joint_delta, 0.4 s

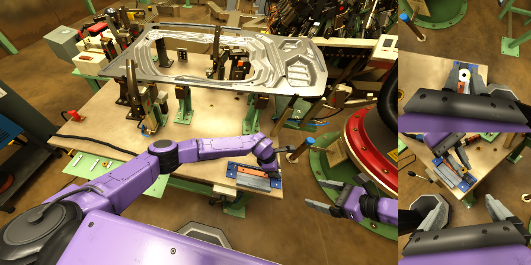R joints 81 111 75 126 102 49 -73, 376 -356 135, 37 53 -76, 82 -57 0, 94. L joints 60 -7 98 62 59 60 -43, 462 -249 73, 0 -61 -79, -100 0 1, 27. Torso joints 678. Base. Head 14 53. Camera 122 17 705, 58 15 -80, 24 -97 0

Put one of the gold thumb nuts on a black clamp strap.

R500500499500501500499500 L495473499460504488490473 B500500500
